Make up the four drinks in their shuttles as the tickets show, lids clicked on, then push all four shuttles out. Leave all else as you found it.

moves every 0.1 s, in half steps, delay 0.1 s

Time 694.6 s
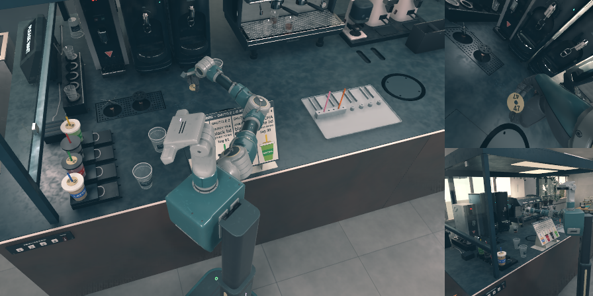C550 R446797596499600502451497587043t515518624i524576625m506575625r490541561l479540555e514760515

B528562524
B528560523
B527558522
B526556522
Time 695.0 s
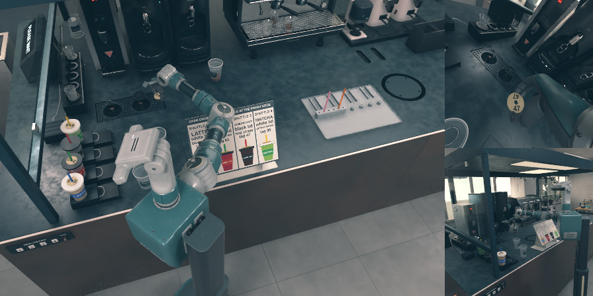C550 R410797581499600502445497584043t515518624i524576625m506575625r490541561l479540555e488759507

B524553521
B523550519
B522547518
B521544517
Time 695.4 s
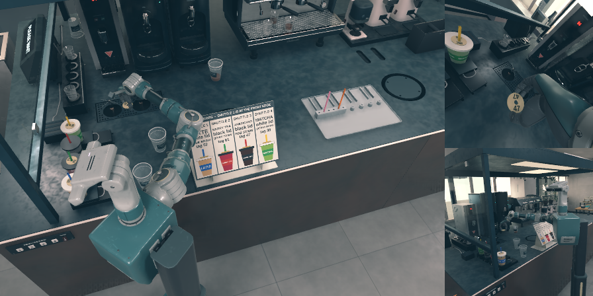C550 R371797563498600502440497580043t515518624i524576625m506575625r490541561l479540555e451759493

B519540516
B517536514
B515532512
B513528511
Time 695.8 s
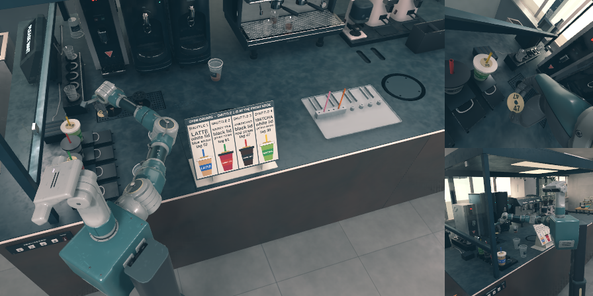C550 R349797552498600502436498577043t515518624i524576625m506575625r490541561l479540555e434760486

B511524509
B510520508
B508516506
B506511504
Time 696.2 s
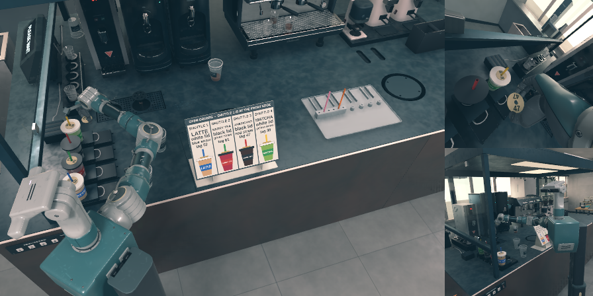C550 R334797542498600502434497575043t515518624i524576625m506575625r490541561l479540555e421760479

B503507502
hold
hold
hold
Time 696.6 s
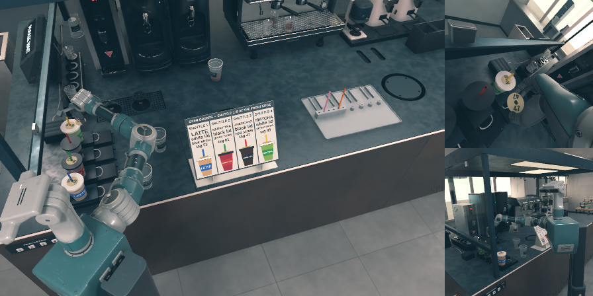C550 R329797540498600502434497575043t515518624i524576625m506575625r490541561l479540555e417760477

hold
hold
R484500484
R469502472500498500500
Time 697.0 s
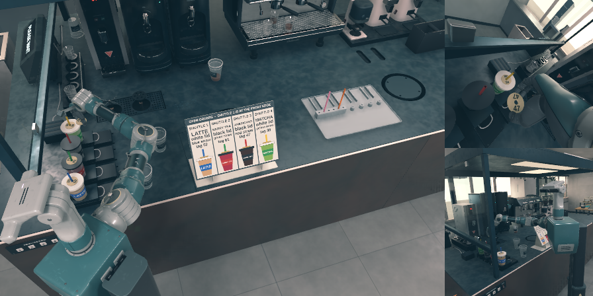C550 R329797540498600502434497575043t515518624i524576625m506575625r490541561l479540555e417760477

R459504467
R455506465500498500500
R454506463
R456508463500498500500
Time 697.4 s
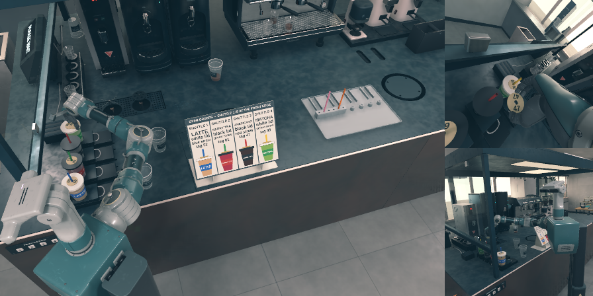C550 R321798534498600502433498574043t515518624i524576625m506575625r490541561l479540555e412761477

R467512472
R477518479
R489520490
R498516495
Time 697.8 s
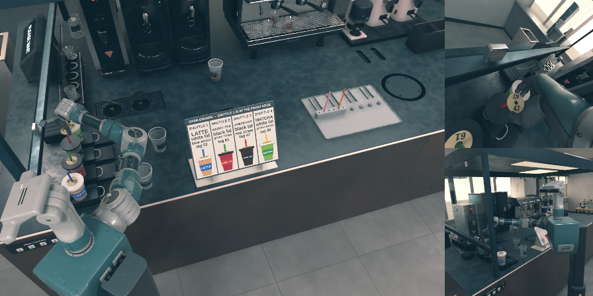C550 R313801528498600502432498573043t515518624i524576625m506575625r490541561l479540555e407763476

R503508497
hold
hold
hold
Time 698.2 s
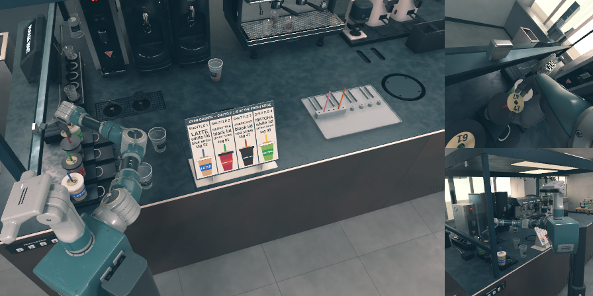C550 R313804528498600502432498573043t515518624i524576625m506575625r490541561l479540555e407764476

hold
R499502496
R499506496
R499506496
R499506496
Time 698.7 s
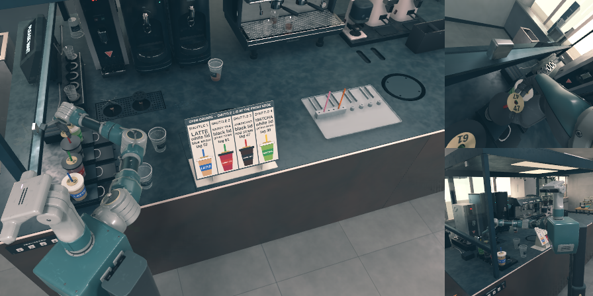C550 R312805528498600502432498573043t515518624i524576625m506575625r490541561l479540555e406765476

R501504496
hold
hold
hold
hold
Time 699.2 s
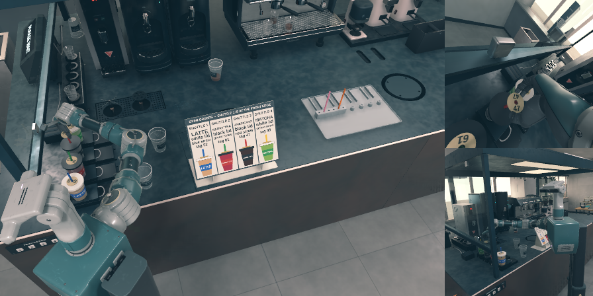C550 R312806528498600502432498573043t515518624i524576625m506575625r490541561l479540555e406765476

R501506496
R501516496
R501528496
R501538496
R501542496
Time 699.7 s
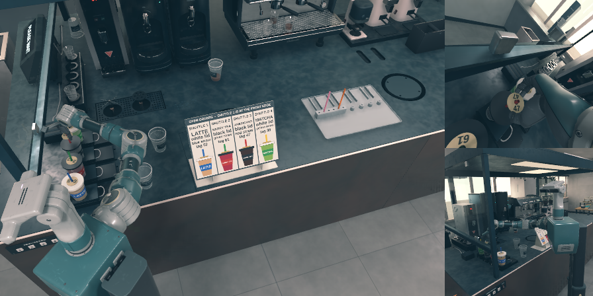C550 R312809528498600502432498573043t515518624i524576625m506575625r490541561l479540555e407766476

R501540496
R499530496
R499520496
R501508496
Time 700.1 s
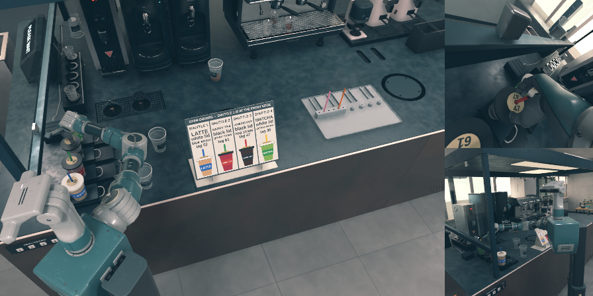C550 R312818528498600501432498573043t515518624i524576625m506575625r490541561l479540555e406769475

R503502497501500498500
Rt500504500m500497499
hold
hold
